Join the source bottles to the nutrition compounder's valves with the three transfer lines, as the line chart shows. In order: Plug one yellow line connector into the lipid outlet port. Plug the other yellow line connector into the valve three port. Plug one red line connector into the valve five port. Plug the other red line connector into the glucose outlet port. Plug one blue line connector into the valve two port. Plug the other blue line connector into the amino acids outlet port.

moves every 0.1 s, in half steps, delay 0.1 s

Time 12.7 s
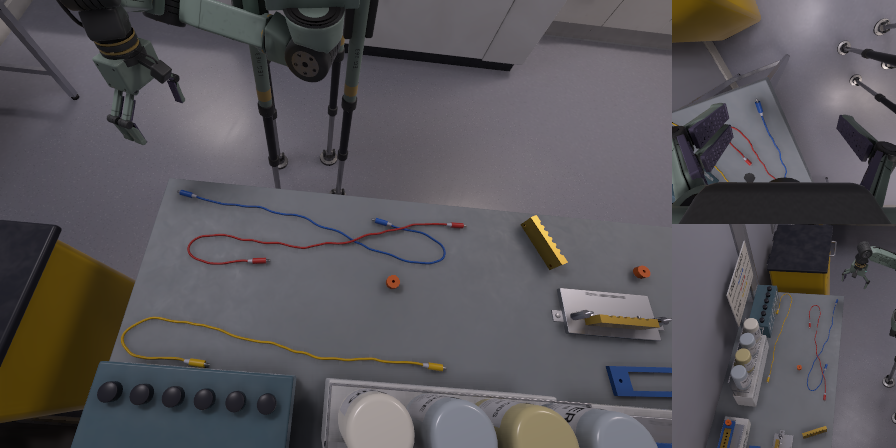C566 R419640368506599485542511590120e408633449

hold
R500494500
R500480500e500480500
R500464500e500464500
R500454500e500454500
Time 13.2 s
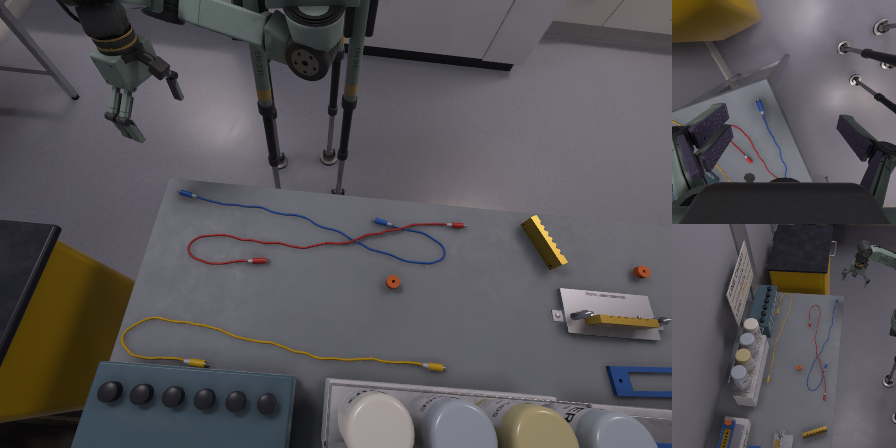C566 R419637368506599485542511590120e408631449

R500454500e500456500
R500462500e500462500
R500476500e500472500
hold
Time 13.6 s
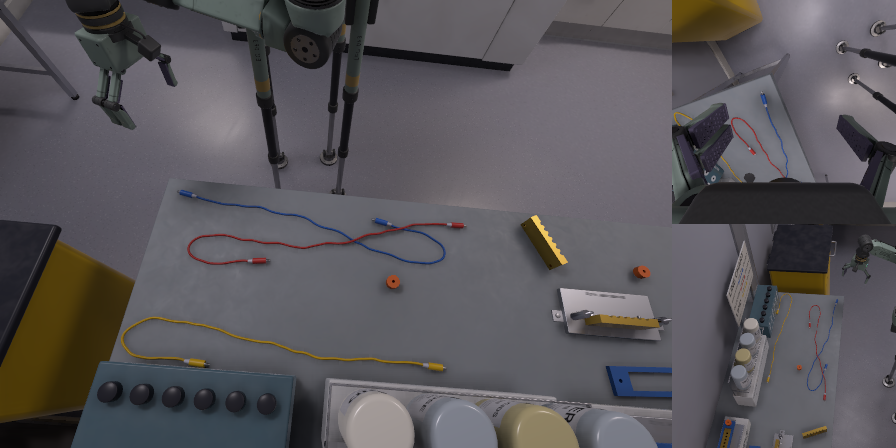C566 R419629368506599485542511590120e408622449

hold
hold
hold
hold
B505500500
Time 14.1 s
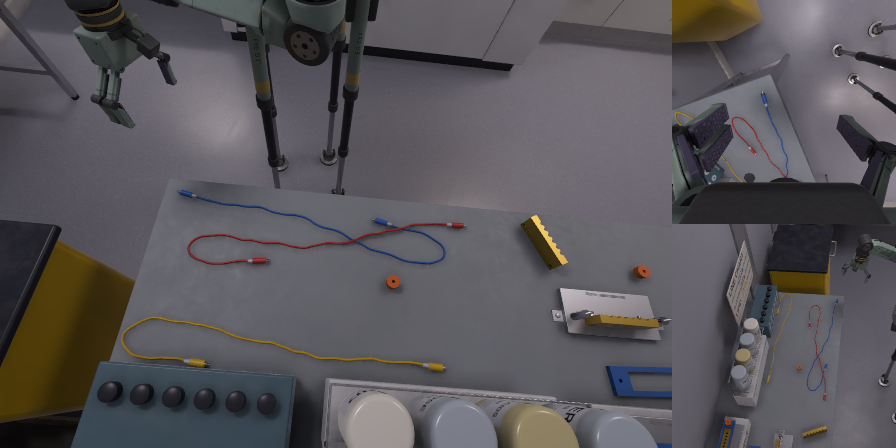C566 R419628368506599485542511590120e408621449

B516500500
B527500500
B529500500
B519500500
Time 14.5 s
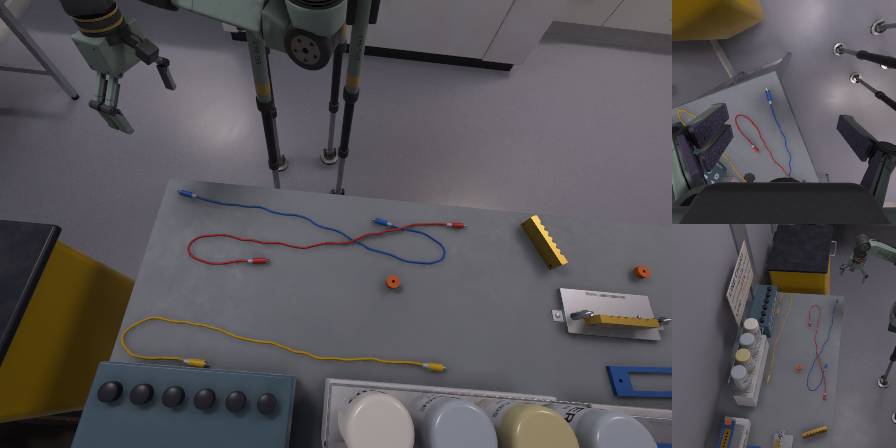C566 R420628362506599485542511590120e409621444

hold
hold
hold
hold
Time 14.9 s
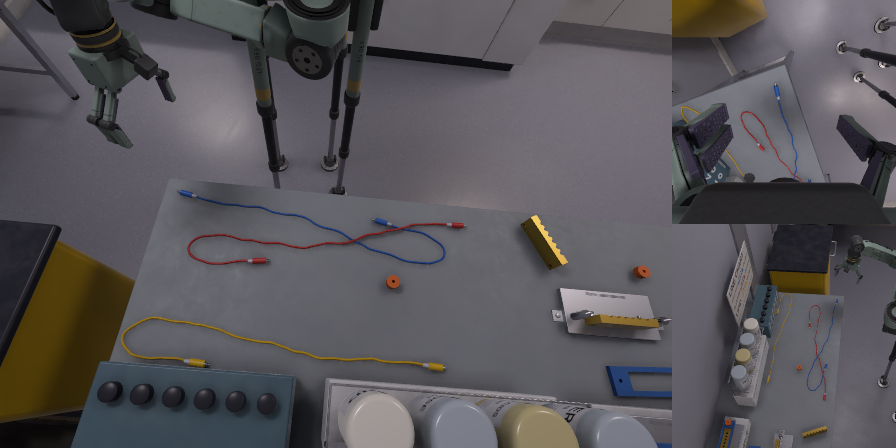C566 R420628357506599485542511590120e409621439

hold
hold
R514502491499498503460e503482507
R528504480499498503460e507462510
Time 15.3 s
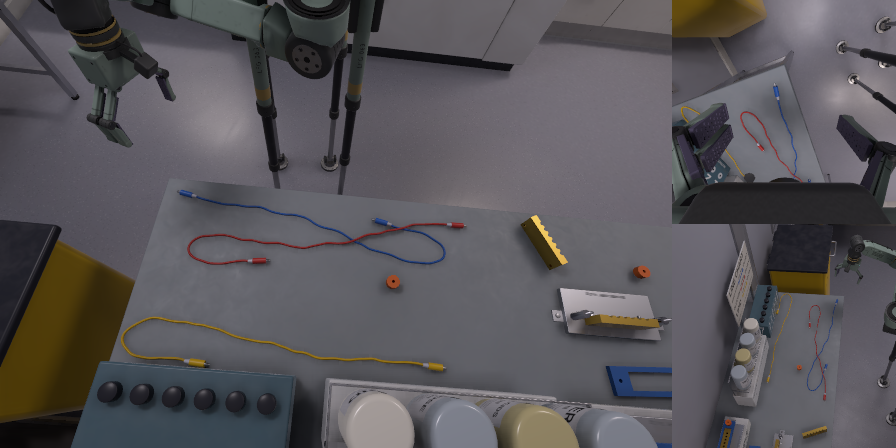C566 R420628357506599485542511590120e409621439

R544504471498496505460e511444508
R556506463495494509460e516428506
R570508452493492512460e514428493
R584510443488492512460e508446470
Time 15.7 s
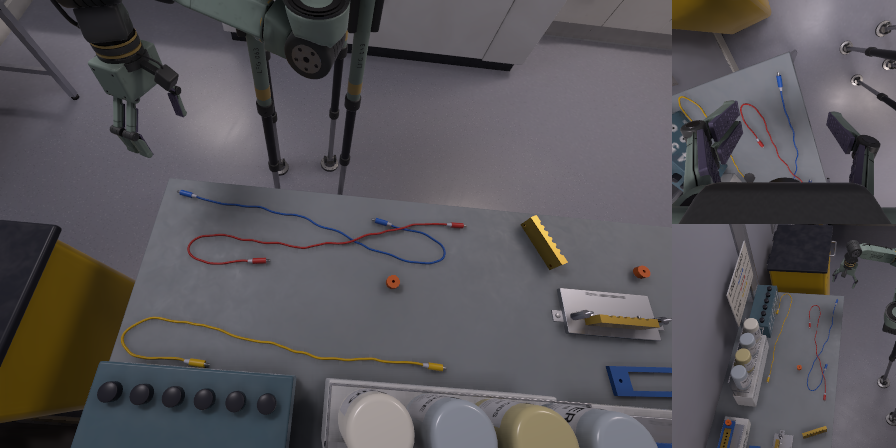C566 R427629353503599484539513591102e411610440

R593512434486490513460e501460446
R599512429485490516460e497470422
R605512427483490517460e496476407
R608512425482488517462e505468398
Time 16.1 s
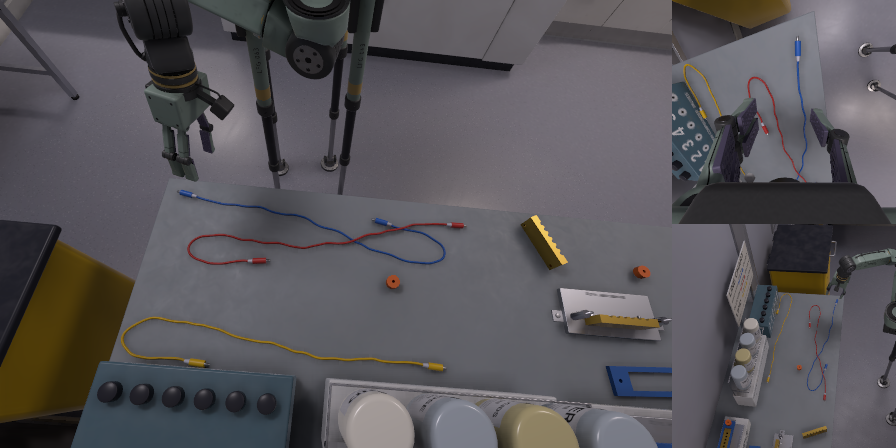C566 R447632338493597476530525592061e412599430

R605512427482488517500e513466392
R607512426482490517500e520476373
R605512427483490517500e527496355
R607512426484490518500e543496347
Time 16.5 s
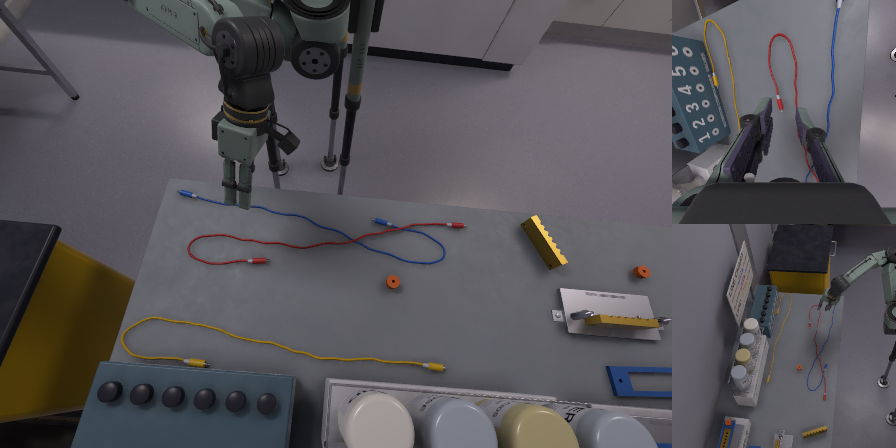C566 R466634325484592466520537591029e415593406

R607512428489490519500e561488352
R607512428491490519500e576498352
R606512428493490519500e587500364
R606514428497492517500e601490382
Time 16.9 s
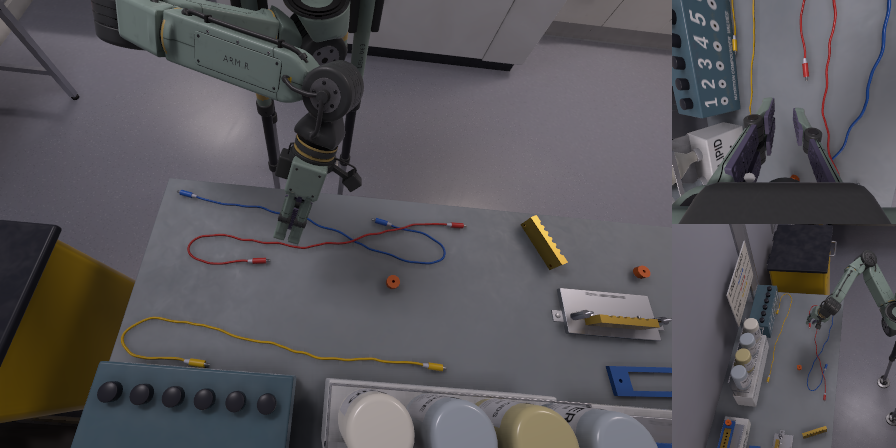C566 R488637309474586457508547588023e427591374

R604512429499492516500e608506387
R606512428503492516500e614520394
R607514426508492516500
R606514428509494515500
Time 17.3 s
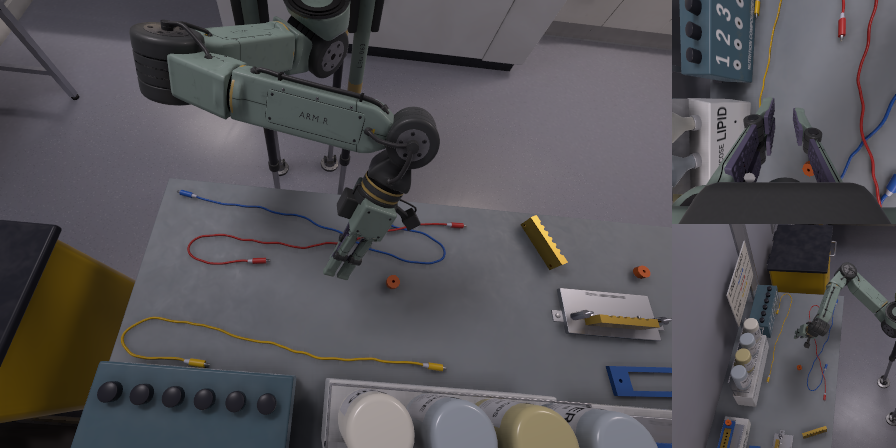C566 R510640294466582454497548588023e449592350

R605514431513494514500
R604518429516494515500e640514450
R601520428518494514500e646514462
R597518433517494512500e645520474
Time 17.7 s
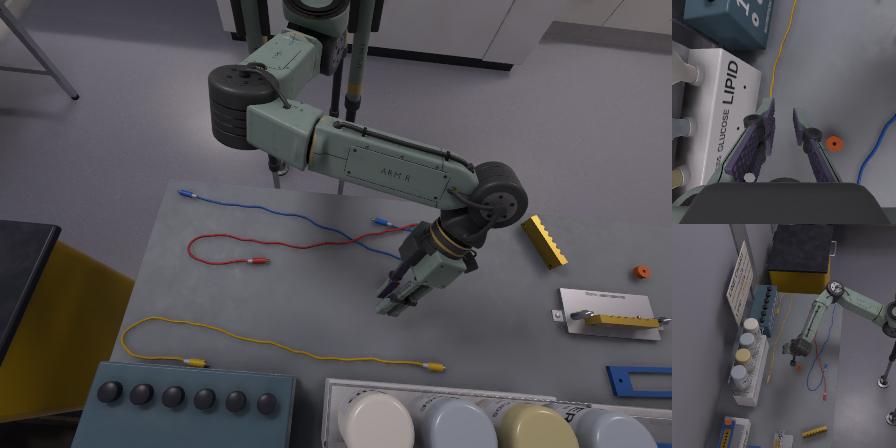C566 R531643279459582461489538592023e477595336

R585518440518494509500e636532483
R569520450517496508500e621536494
R548520462511498506500
R533518471508498503500
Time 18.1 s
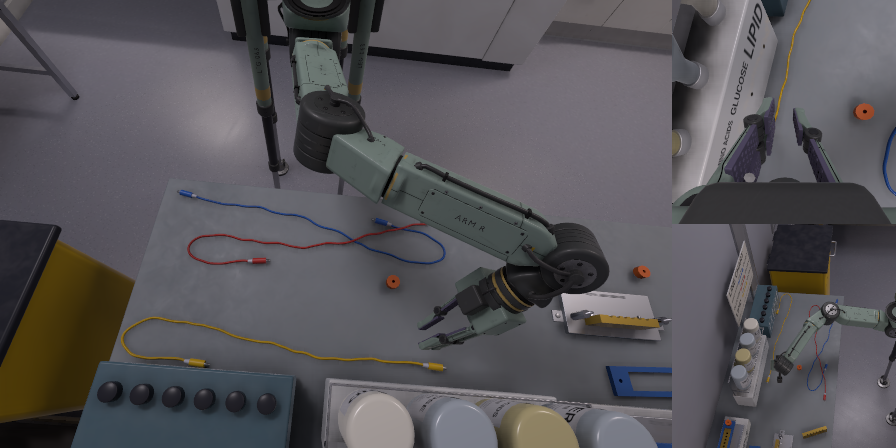C566 R552647265452583473483522596023e506601332

R517516481504498503500
R506516489503498501500
R501510493
hold
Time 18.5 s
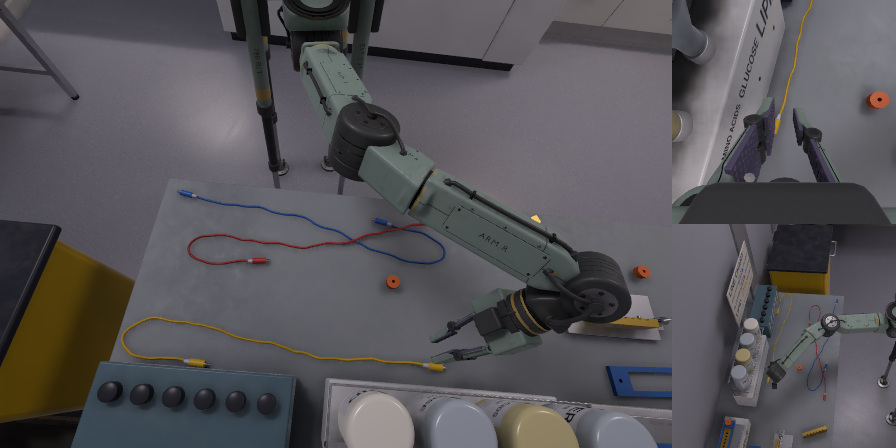C566 R557650261451584476482517597023e517606332

hold
hold
R486508498
R470518497
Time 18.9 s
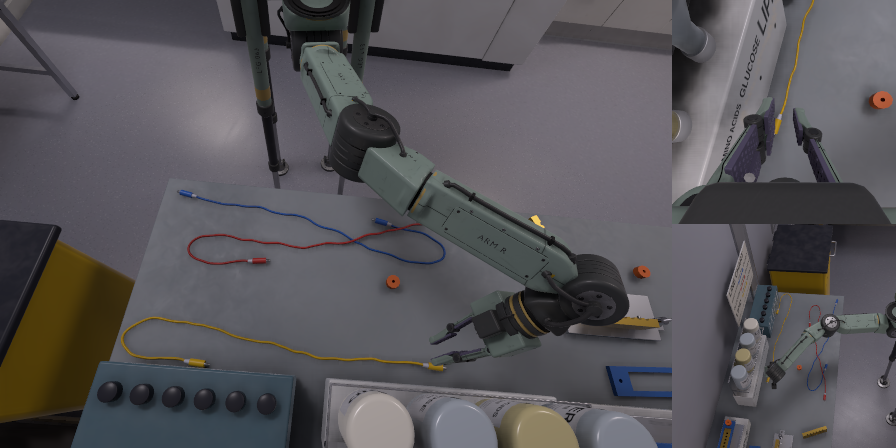C566 R557651260451584476482517597023e517606332

R453528493
R450532492
R447538490500500500500e446506492
R449542491e451504494
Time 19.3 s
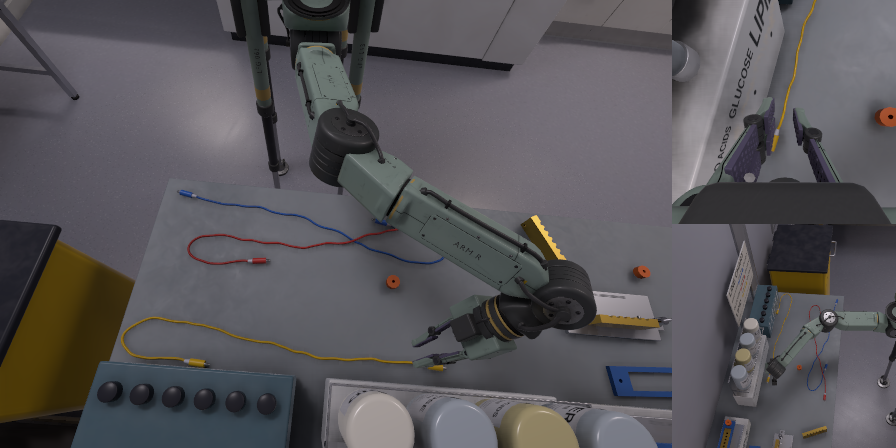C566 R548656259451584476482517597023e508607330

R456542492e460510495
R465540492
R477532493
R484524494
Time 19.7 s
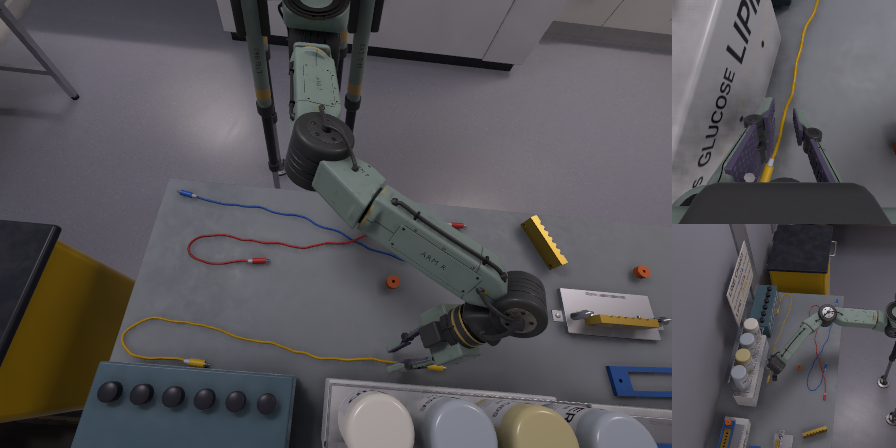C566 R539665257451584476482517597023e499609329

R491516495
R495512498
R499506507500496500500
R500502518500494500500
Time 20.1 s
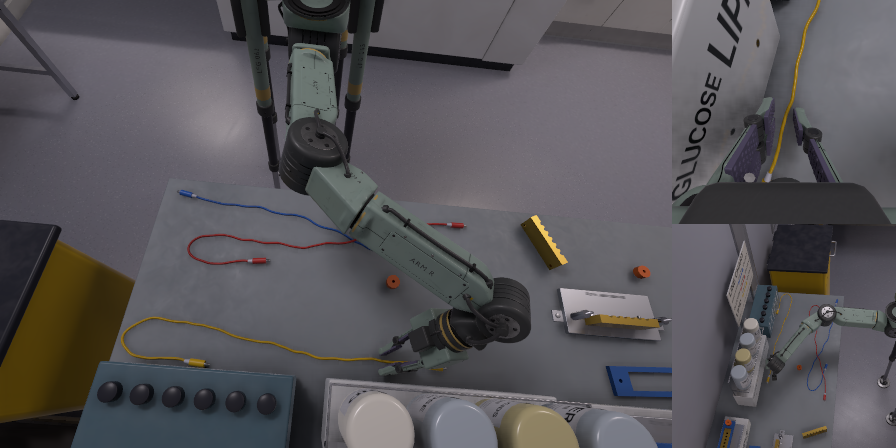C566 R537668256451584476482517597023e497611328

R502498528501492502500
R503498539503490501500
R503500549503486501500
R502500556503484501500e460480508
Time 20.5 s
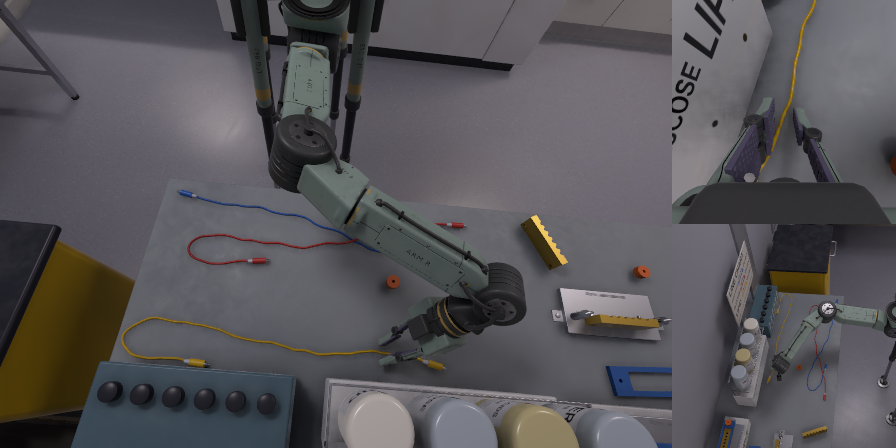C566 R537669261451583474477517596023e492610329

R503500558504484500500e464480508
R504500556504484500500e468482508
R504500547503486501500
R504498536503490501500
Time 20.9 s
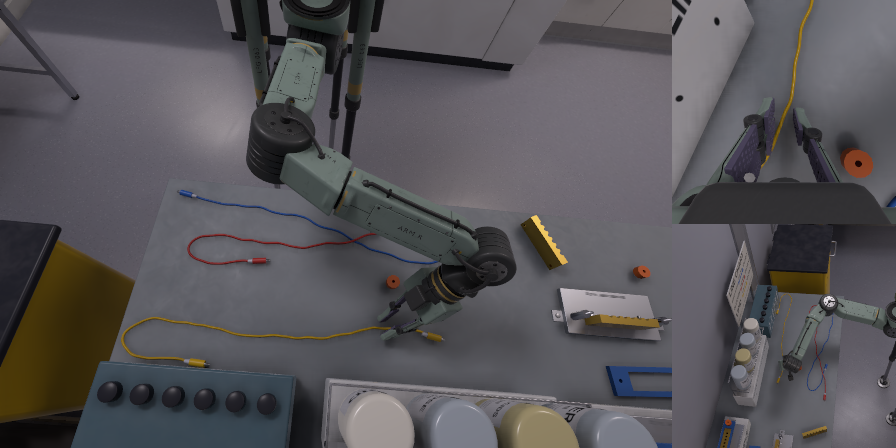C566 R538669272455584469466515593023e484606331

R502486519504492500500
R503474507509490500500
R506468499515480499500
R510470498521470497500
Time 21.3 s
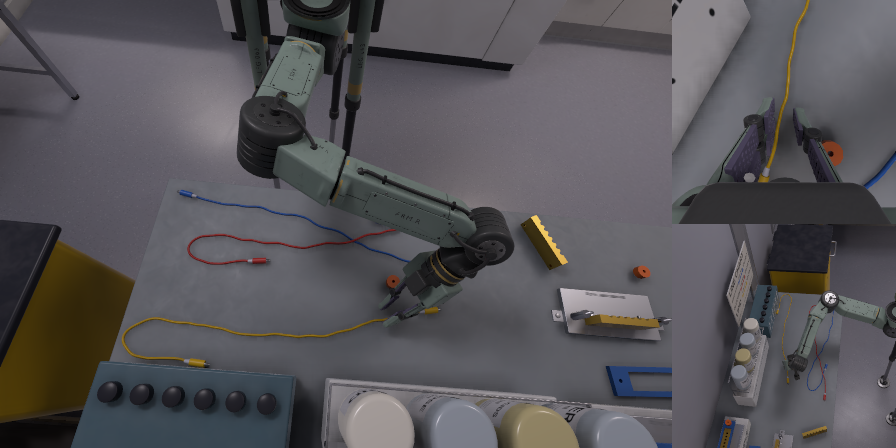C566 R538666279457584468457512589023e481604332

R511474495524460495500
R514476496527452496500e486494504
R515480495529446495500e486496504
R515484495528444494500e486502502
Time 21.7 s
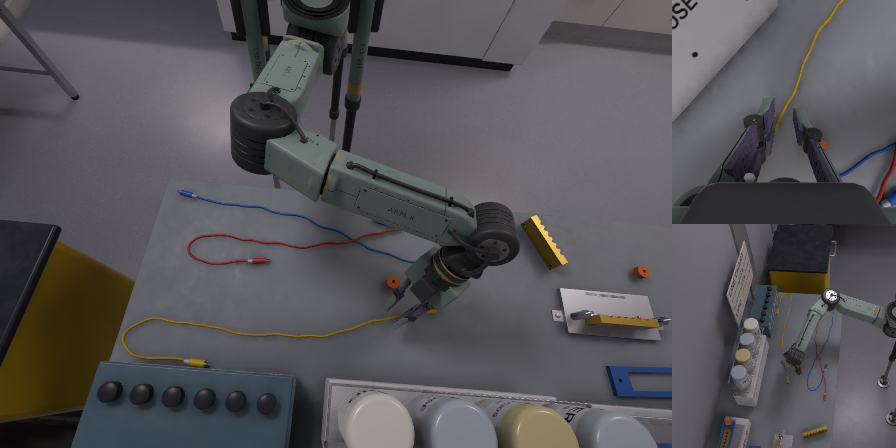C566 R541660278468590472434500576023e479603332

R515488495525444493500e485512501
R516490497523442492500e487512500
R518492496519440489500
R515492495516440488500
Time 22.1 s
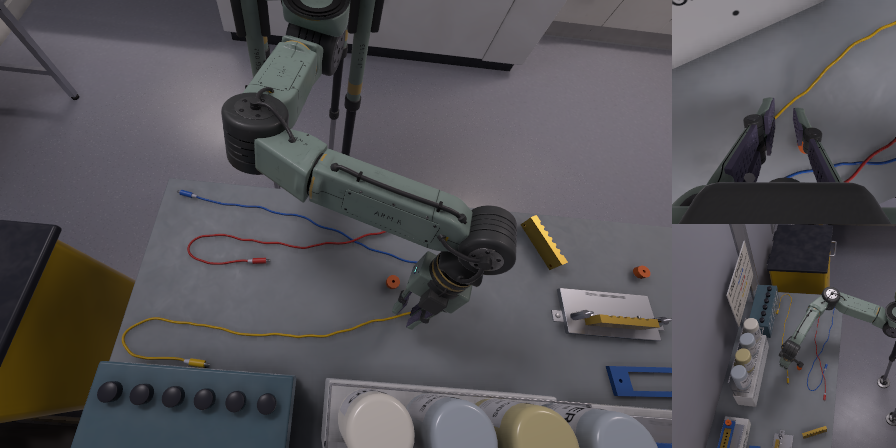C566 R544657277483596480409492542023e476604333

R515494495516440488500
R516496497514440487500
R518496496511440486500e490520498
R515496495508440483500e490518498
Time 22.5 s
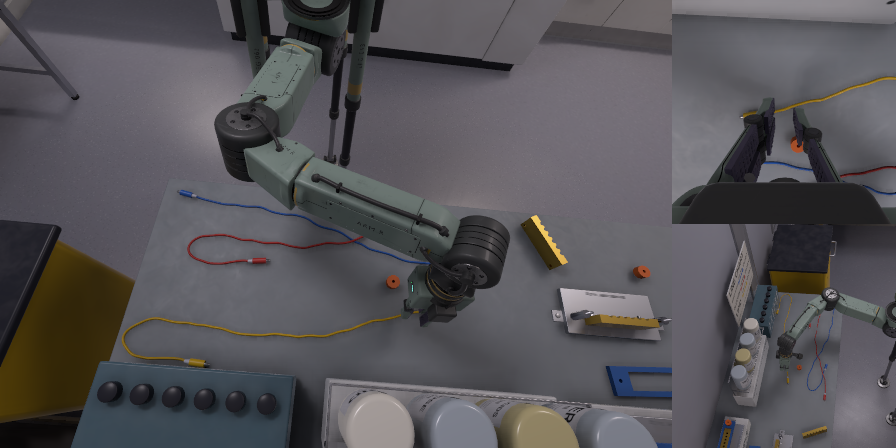C566 R547656276497599486400498504023e473609332

R515496495505440482500
R516498497502440481500
R516498497500440482500
R516498497498440481500
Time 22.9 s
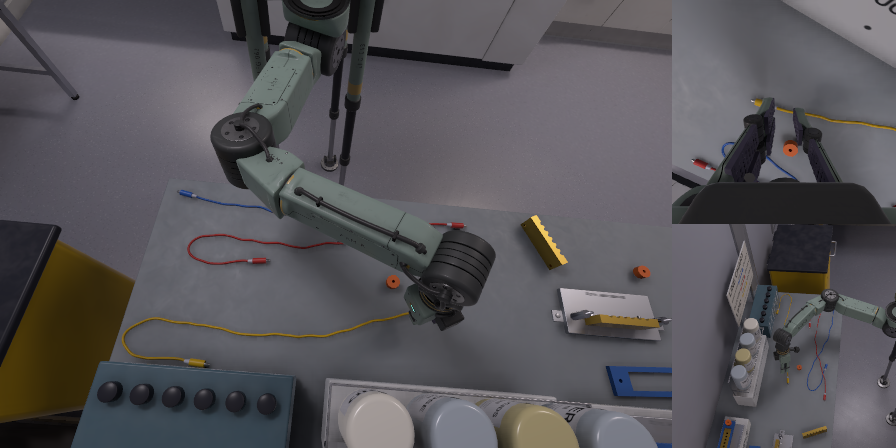C566 R551655275516599495411512456023e471614332

R516498497496442478500e493524499
R515498495493442477500e496526497
R515498495492444477500e497532499
R516500497489446476500e502534495
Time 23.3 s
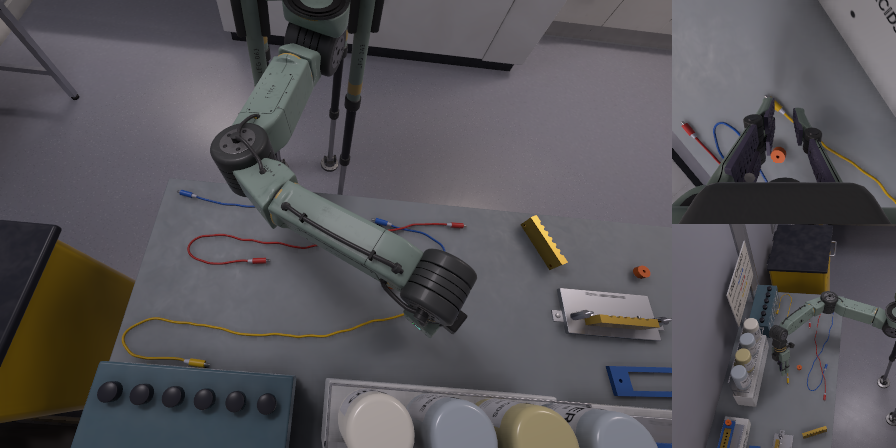C566 R554655274531595502440522423023e470620331

R514500498490454478500e501528497
R512498497492464482500
R508500498492474488500
R505498497494482492500
